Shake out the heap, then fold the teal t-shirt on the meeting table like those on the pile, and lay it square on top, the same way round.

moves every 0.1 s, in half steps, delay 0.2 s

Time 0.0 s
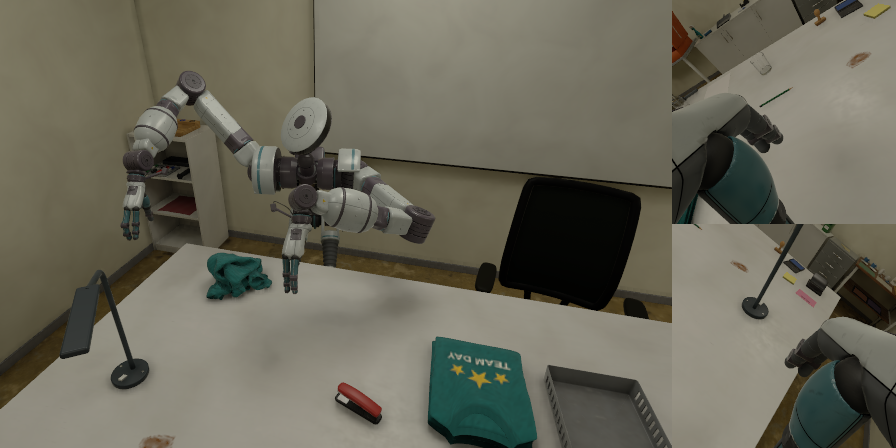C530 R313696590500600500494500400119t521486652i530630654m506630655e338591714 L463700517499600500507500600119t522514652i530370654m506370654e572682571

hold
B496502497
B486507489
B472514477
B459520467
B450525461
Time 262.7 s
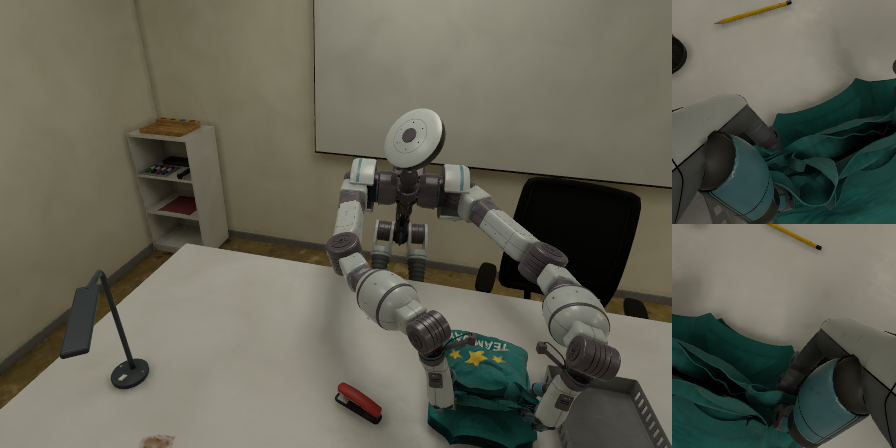C530 R577737434541576551483561423001t522550652i530571654m506573654e507688531 L624738424491576565526439575006t520454653i531429654m506427654e667688518

R498514493502500501500 L496512492501502498500
R499508497
hold
L501500498
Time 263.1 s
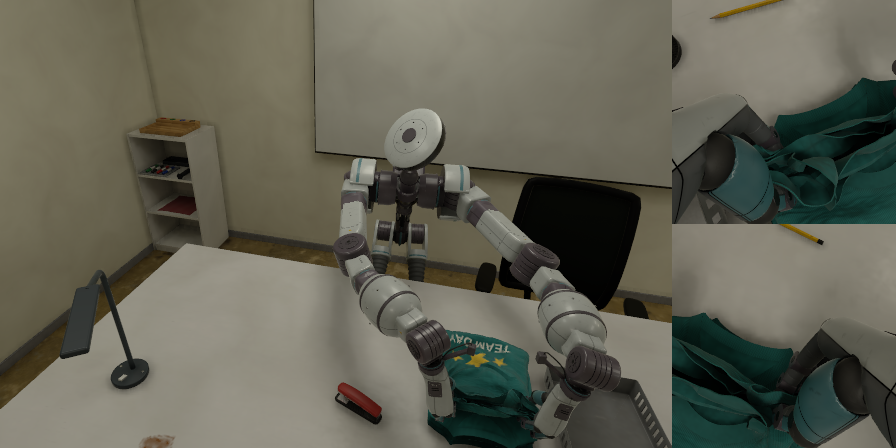C530 R577741432541574553484563424001t522550652i530571654m506573654e513689530 L624741422492574566526437574006t520454653i531429654m506427654e659688515

hold
hold
hold
hold
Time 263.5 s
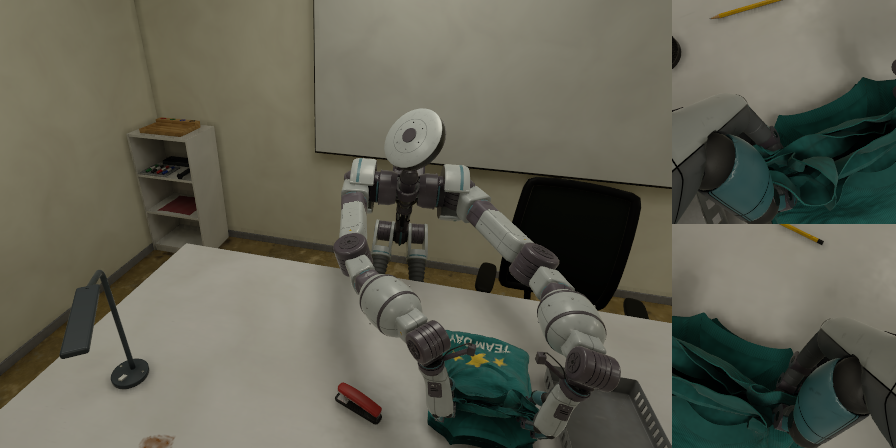C530 R577741432541575552484563424001t522550652i530571654m506573654e514689530 L624741422492575566526437574006t520454653i531429654m506427654e659688515

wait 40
R501502496 L499502496
R500504494498500499500 L500504494
R500504494 L499504491497500501500
R498504493497500501500 L501504492
R499502496
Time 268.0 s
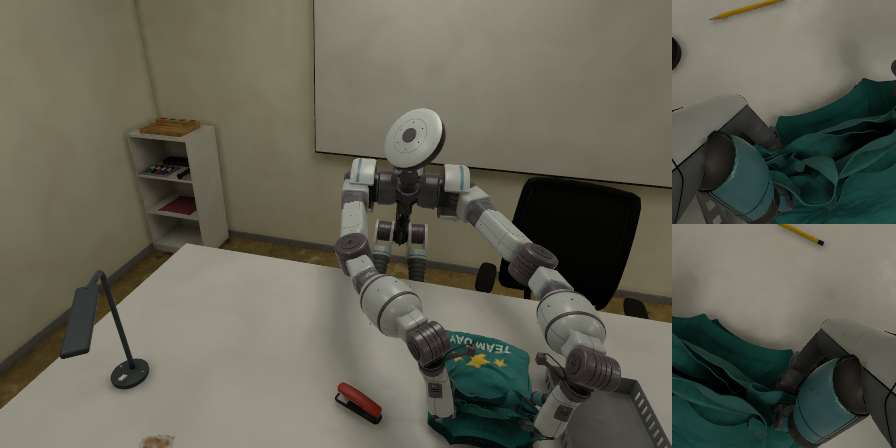C530 R577742431542575552484562423001t522550652i530571654m506573654e514689530 L624742421492575566526438574006t520454653i531429654m506427654e657687514

L501502498
hold
hold
hold
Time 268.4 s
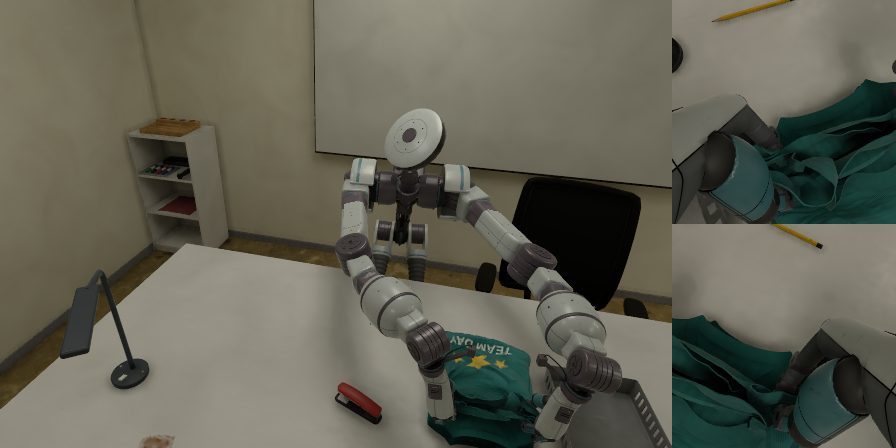C530 R577742430541575551483561423001t522550652i530571654m506573654e515689530 L624742420492575565526438574006t520454653i531429654m506427654e656687514

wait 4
Rt503526489i499480492m500490496 L499500497t505470488i498518493m500510496
R501502498498500499500t502523491i499482493m500491497 L499500497497500501500t505472489i498517493
R499502496t501517494i499487495m500493498 L499500497t504478492i498513495m500508497
R498500495497500501500t500504499i499496498m500498499 L501502496t502492498i499504499m500503499
R499500496t499494501i500503500m500502500 L499500496497500501500t502503500i499497500m500499500
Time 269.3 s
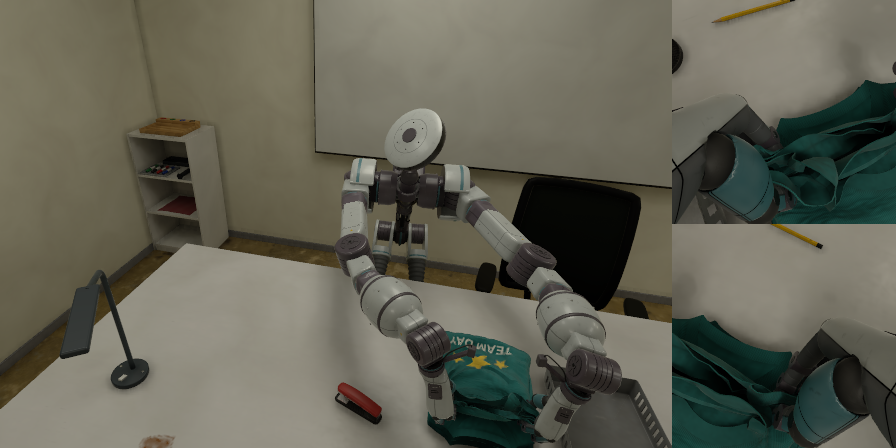C530 R577742430541576551484561423002t522549652i530571655m506572654e514689530 L624742420491576565526439575006t520454653i531429654m506427654e656687514

R499500497497500501500i500502500m500501500 L498500495i499498501
R499502497t499491501i500505500m500504500 L499500496t502505500i499495500m500496500
R499500496497500501500t500494501i500502500m500501500 L499500496497500501500t501502500i500498500m500498500
R498502495t500493500i500504500m500504500 L498500495t500504500i500495500m500496500
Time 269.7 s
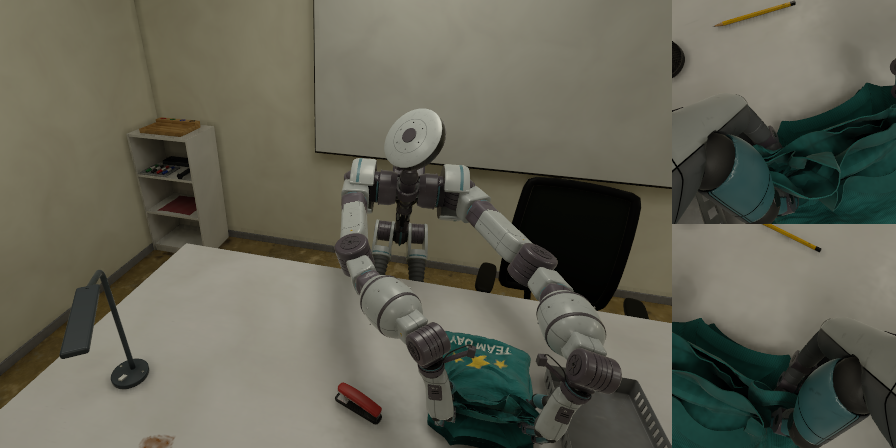C530 R576742429541577550483560422008t521545653i530573655m506574655e514689530 L624742419491577564527440576012t521458653i530426655m506426655e657688514

R499500496498500499500t500499500i500501500m500501500 L499502496497500501500t500502500i500497500m500499500
R499500497496500499500t500497500i500504500m500504500 L499500496t500505500i500496500m500496500
R499500497t501500500i500502500m500502500 L499500497497500501500t500502500i500500499m500499500
R498500495497500501500t500496500i500505500m500505500 L497500497t500503500i500497500m500496500
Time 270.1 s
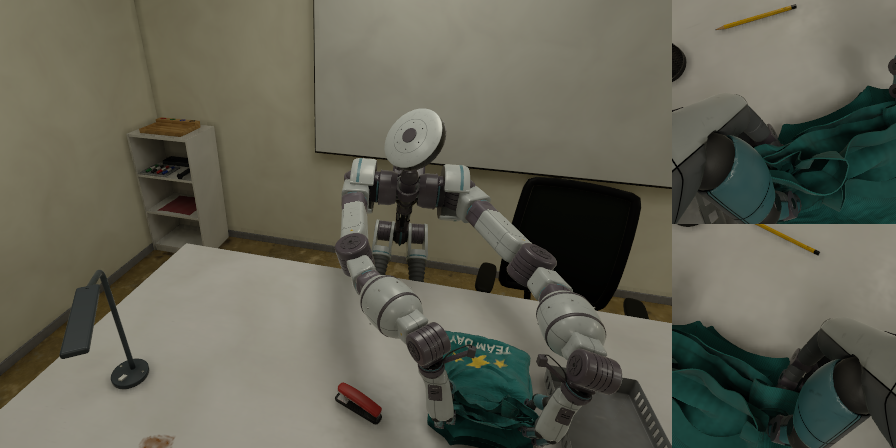C530 R576742428541577549483559421019t521537653i530577655m506577655e515689530 L623742418491577563527442576021t522463653i530421655m506422655e656688514

Rt500499500i500501500m500501500 L499502496497500501500t499500500i500499500m500499500
R499502496497500501500t500496500i500504500m500504500 Lt500503500i500496501m500495500
R499502497t500495500i500505500m500505500 L499500497498498499500t500504500i500496500m500495500
hold
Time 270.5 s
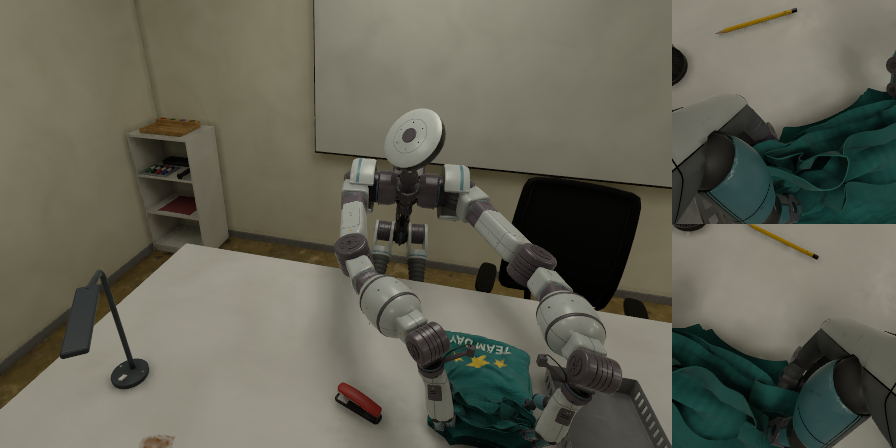C530 R576742428540578547483557420025t521535653i530581655m506581655e514689530 L623743417490578561528443577027t522466653i530419655m506419655e656688514

hold
hold
hold
hold
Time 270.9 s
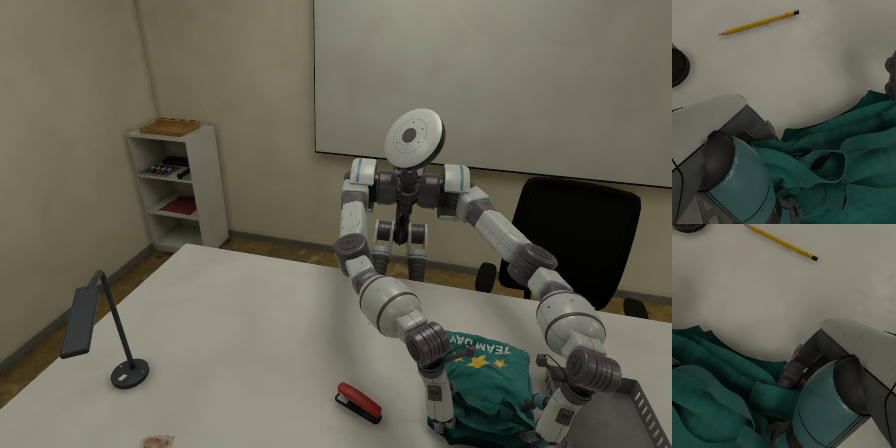C530 R576743427540579547483556419034t521530653i530586655m506585654e514689530 L623743417490579561527443578035t521470653i530415655m506414655e657688515

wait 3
R498500493497500501500 L498500493497500501500
R496502488493500502500 L496500488495500502500
R495502485493500502500 L493502485493500502500
R495502485493500502500 L493502485493500502500
R497500484493500502500 L493502483492502504500
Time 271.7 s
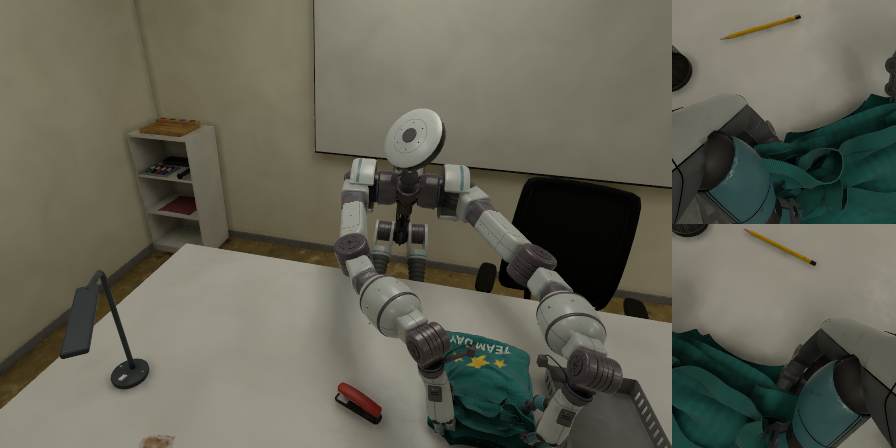C530 R575743426540580544482554418035t521530653i530586655m506585654e514689530 L623743415489580559527446579035t521470653i530415655m506414655e656688514

R496500486493500502500e498494499 L495500483492500504500
R497500490e495494502 L495500490
L497500497498500499500e503494499
hold
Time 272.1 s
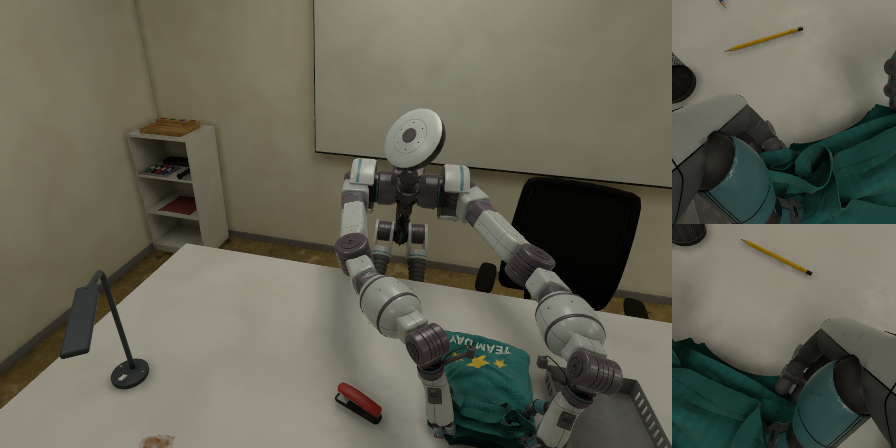C530 R574743422539583541482550415035t521530653i530586655m506585654e514688530 L621743411487583555528450582035t521470653i530415655m506414655e655688514

hold
hold
hold
hold
hold
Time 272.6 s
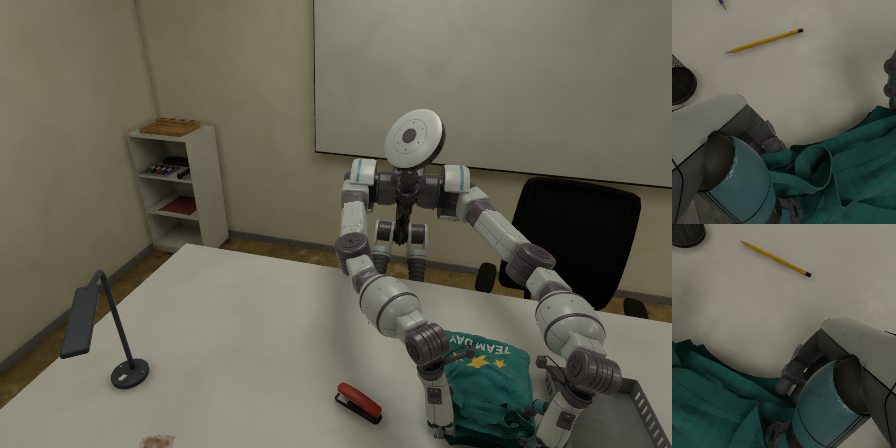C530 R574743422539583541482550415035t521530653i530586655m506585655e514688530 L621743411488583555528450582035t521470653i530415655m506414655e655687514

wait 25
R499500497498500499500 L499500496497500501500
R498500493496500501500 L498500493
R498498489496500501500 L498500489495500502500
R496496486493500502500 L495498485492500504500
R496496486493500502500 L495500483490500503500
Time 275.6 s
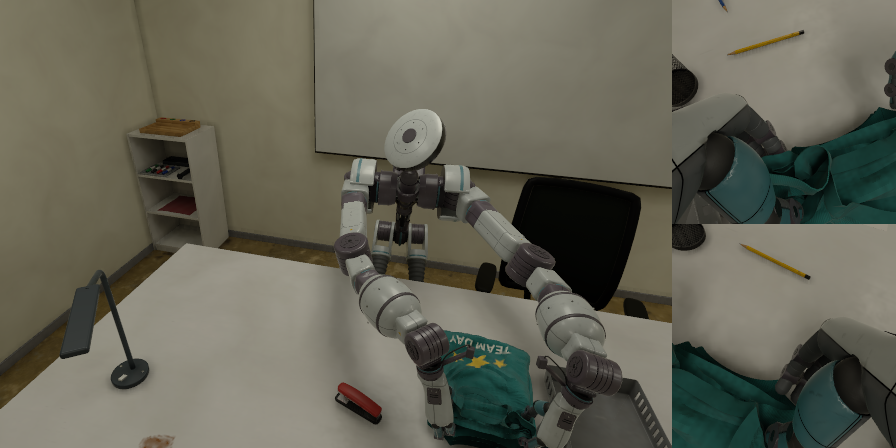C530 R574743421539584539482548414035t521530653i530586655m506585655e514688530 L620743410487584553529452583035t521470653i530415655m506414655e654687514

R496496486493500502500 L495500485491500501500
R495496485493502502500 L495500485493500502500
R495496485493500502500 L495498485492500504500
R496498486493500502500 L493498483492500504500
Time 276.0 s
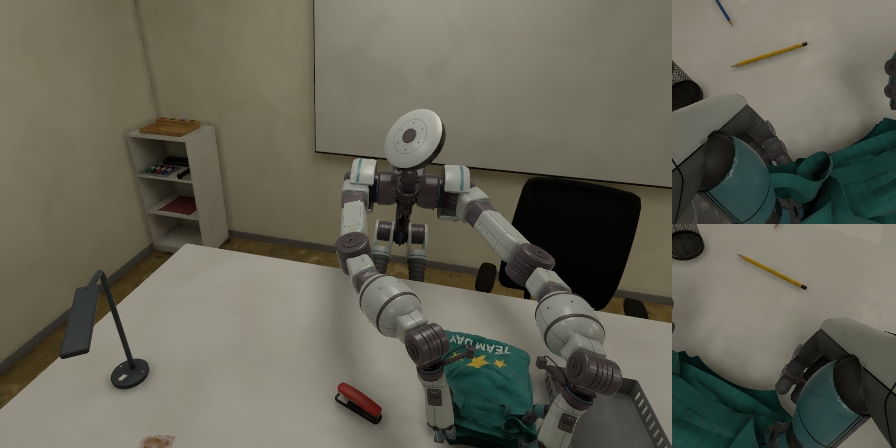C530 R573742418538586535481544412035t521530653i530586655m506585655e515687530 L620743407486586548529457585035t521470653i530415655m506414655e655687514

R496498486 L497500484492500504500
R498498489496500501500 L496500488493500502500
R497498490496500501500 L499502491
L498500495497500501500
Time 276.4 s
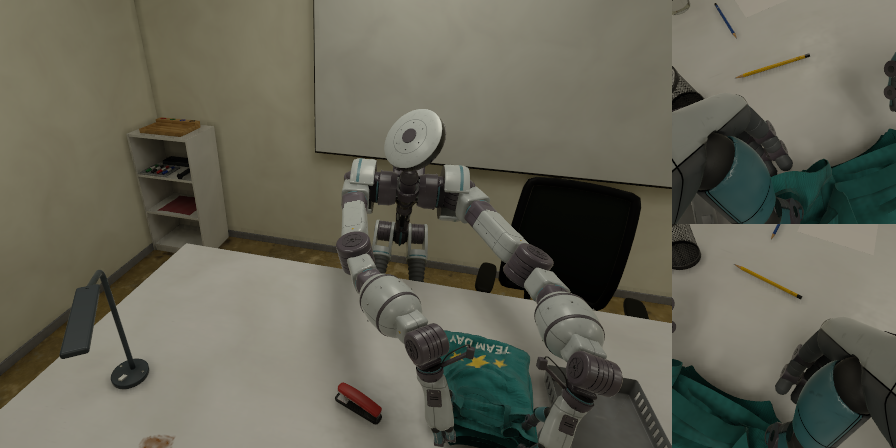C530 R572742415537587532481541411035t521530653i530586655m506585655e515687530 L618743404484588544531462587035t521470653i530415655m506414655e653687513

hold
hold
hold
hold
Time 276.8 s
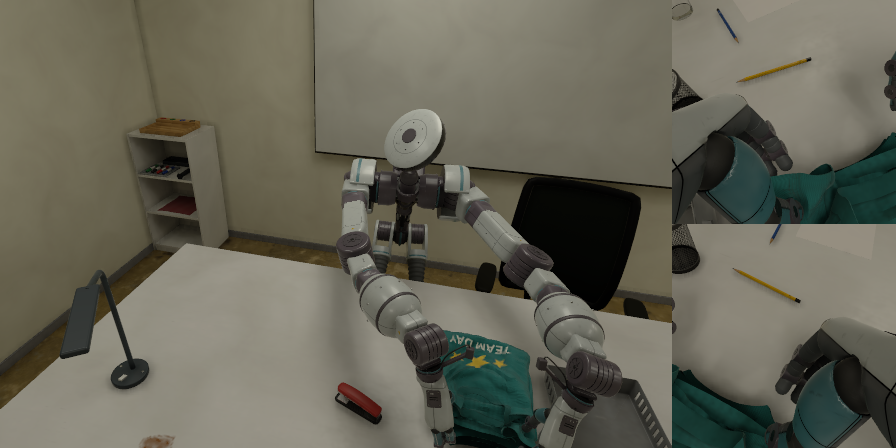C530 R572742414537588530481539410035t521530653i530586655m506585655e516687529 L618743403483589543531464588035t521470653i530415655m506414655e653688514

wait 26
R500486500 L502486501498500499500
R501470503497500501500 L501470503
R500450506495500502500 L502452505497500501500
R500442511493500502500 L502442507495500502500
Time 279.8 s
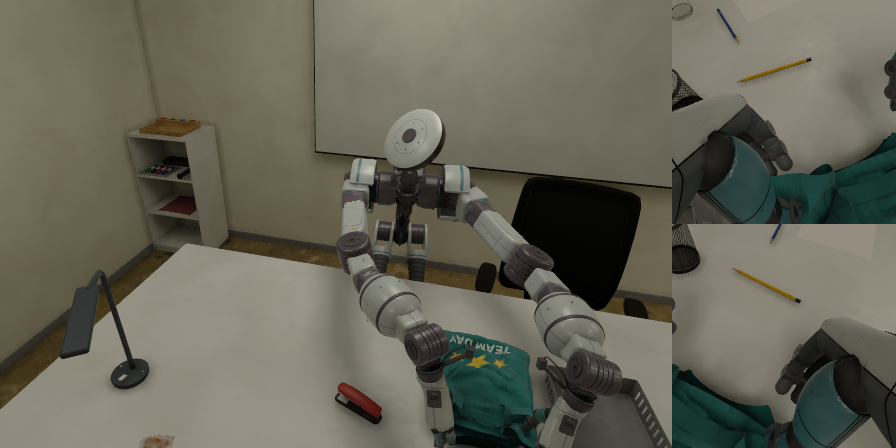C530 R572740414537588530481539410035t521530653i530586655m506585655e514685529 L618742403484589542531464588035t521470653i530415655m506414655e655687514

R498438512494500500500e458472504 L505438510495500502500
R500442517496500501500e460470505 L510440514
R500446523496500501500 L512442519497500501500
R499450534 L515444524497500501500e552484516
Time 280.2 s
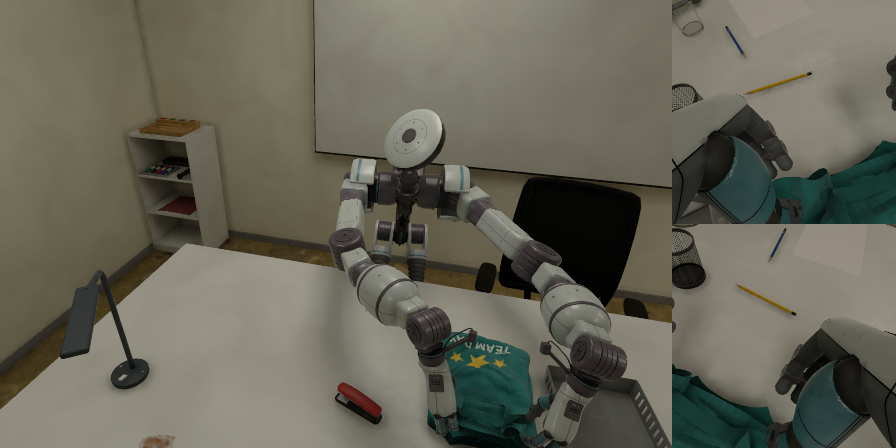C530 R572730416536590526480535408035t521530653i530586655m506585655e508682530 L619731404483590539531467589035t521470653i530415655m506414655e661685515

R497450544498500499500 L520448533497500501500e562486522
R497452550497500501500 L523448538e563486526
R498456552496500501500 L526452541499500502500
R498460552 L525456543499500502500
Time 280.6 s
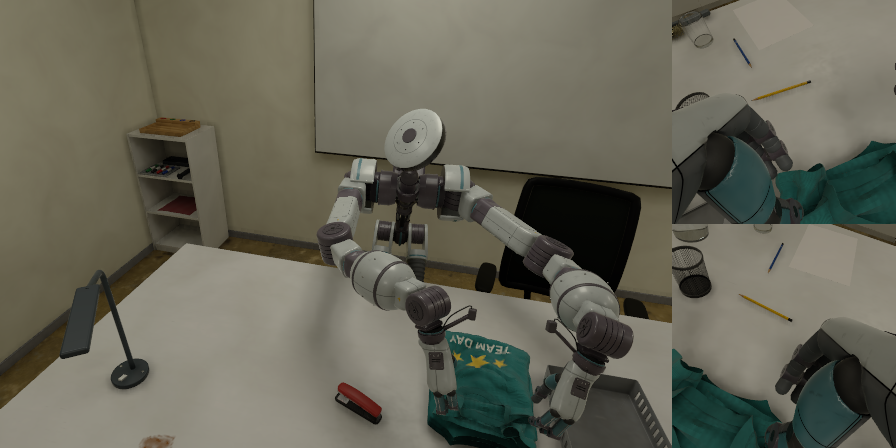C530 R572719422535591523480532407035t521530653i530586655m506585655e497678532 L622720409483591537531469590035t521470653i530415655m506414655e672682519

R498462552500498500500 L525462543499500502500
R502464554 L525466543
R502468554e463486515 L524468545
R502470556e460484518 L525468549
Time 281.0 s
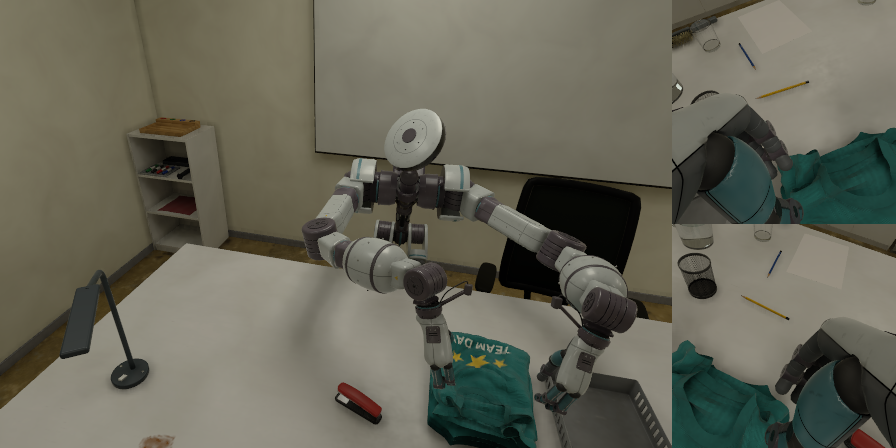C530 R571710433535591520479529407035t521530653i530586655m506585655e486675535 L627710418482592536531471590035t521470653i530415655m506414655e684680525

R503472558 L526470552
R503474558 L526476552
R504480548 L521482543
R503488535 L516490533
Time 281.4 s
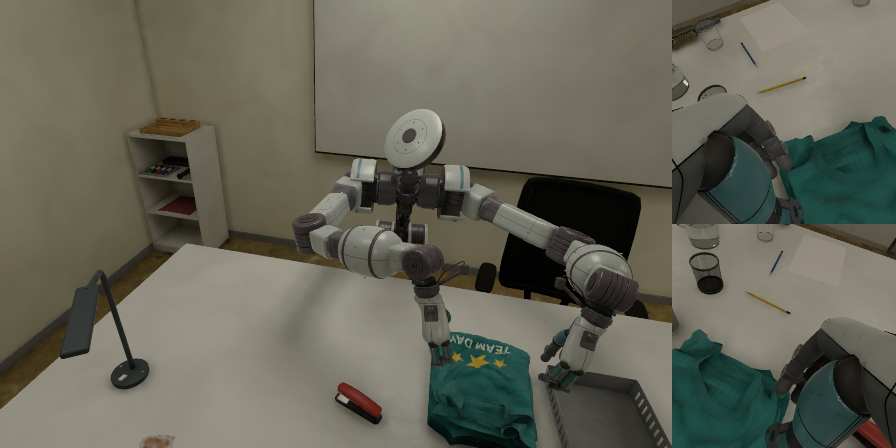C530 R572704445535592521479529406035t521530653i530586655m506585655e477673538 L632704428482592536531471590035t521470653i530415655m506414655e695680531

R500496517 L509494518
hold
hold
hold
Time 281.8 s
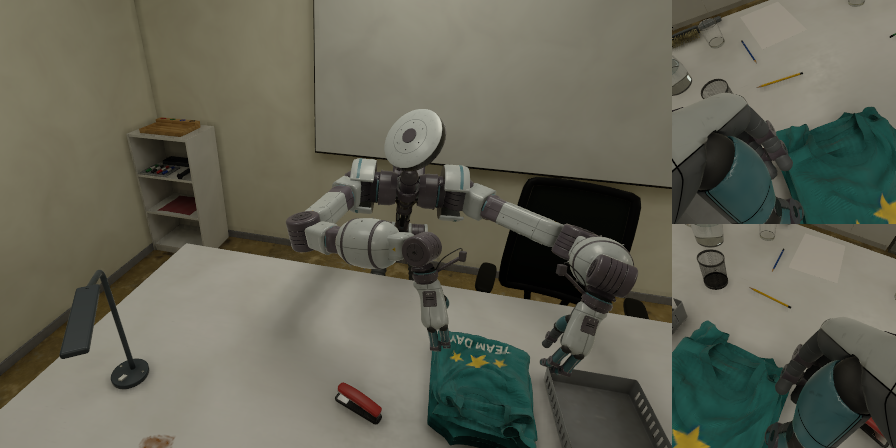C530 R572701453535591521480529406035t521530653i530586655m506585655e473672540 L635701435482592536531471590035t521470653i530415655m506414655e702680536

R503494516t500499500m500501500 L506496513i500499500e513494511
R506488532498500499500 L513490528e526496522
R509480552t500496500i500504500m500504500 L521480548497500501500t500504500i500496500m500496500e544496537
R510478567497500501500t500499500i500501500m500501500 L527476562t500501500i500499500m500499500
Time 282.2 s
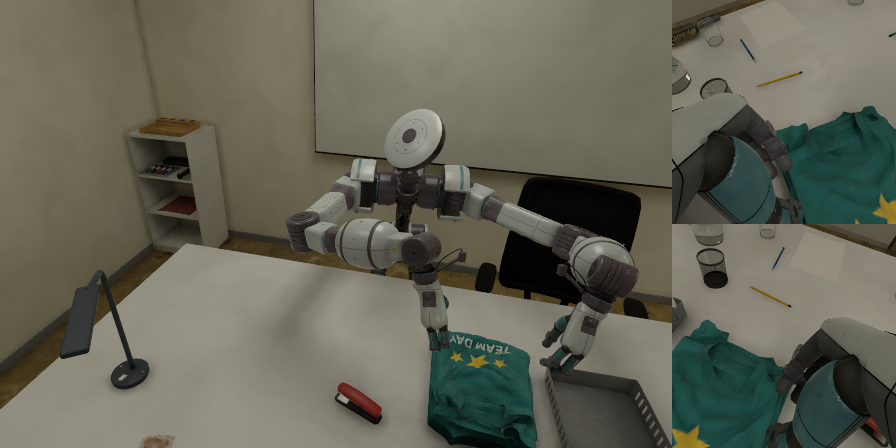C530 R572701453535591521480530407035t521530653i530586655m506586655e473672540 L636701436482591536531470590035t521470653i530414655m506414655e702680536

R510476574t500496500i500504500m500504500e471482517 L531476568497500501500t500504500i500497500m500497500
R513474572497500501500t500499500i500501500m500501500 L529476568497500501500t500501500i500499500m500500499
R513474572t500496500i500504500m500504500 L529476568t500504500i500496500m500496500
R513476572t500499500i500501500m500501500 L529476568499500502500t500501500i500499500m500499500
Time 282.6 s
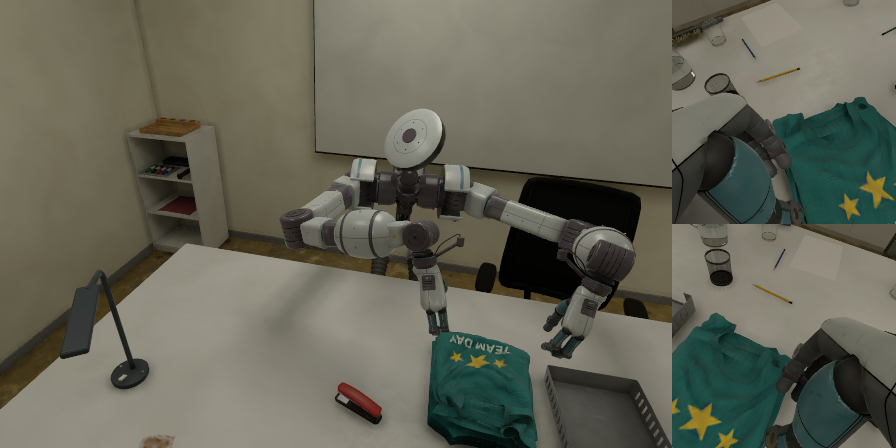C530 R574697466535592519479527406040t521528653i530588655m506588655e467670543 L641697447481592534531472591040t521472653i530412655m506412655e712679545

R511476572500498500500t500496500i500504500m500504500 L530476566t500504500i500497500m500496500
R511476570497498501500t501499500i500501500m500501500e483484511 L529476563499500502500t500501500i500499500m500499500
R509480558t501496500i500504500m500504500e486480510 L524480553499500502500t500504500i500496500m500496500e535492546
R508486543t500493500i500506500m500506500 L518486540t500507500i500494500m500494500
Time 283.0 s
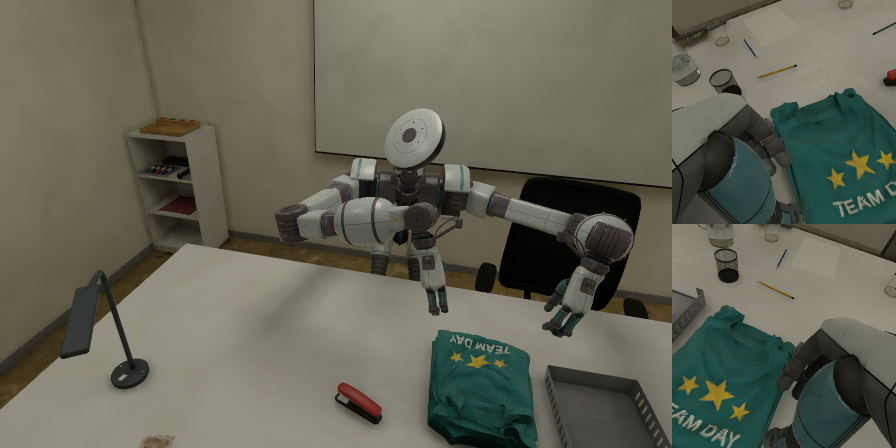C530 R576692481534592517479525406046t521525653i530591655m506592655e463668546 L647692461481593533531474591045t521475653i530409655m506409655e722679556

R503492520t500490500i500509500m500509500 L510492520t500510500i500491500m500490500
Ri500507500 L502500505i500492500
hold
Li500498500
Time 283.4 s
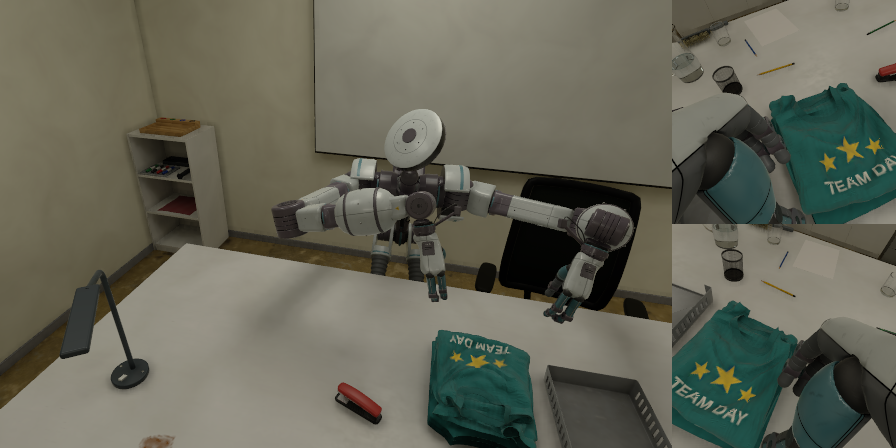C530 R578688490534593516480524405060t521518653i530598655m506598655e461665548 L651688470480593532531475592059t521482653i530402655m506402655e728678564

L500500500i500501500m500501500
L494512504496502499500i500501500m500501500
L489528507494504498500t500498500i500502500m500502500
R500500500 L482548509491504497500t500497500m500501500
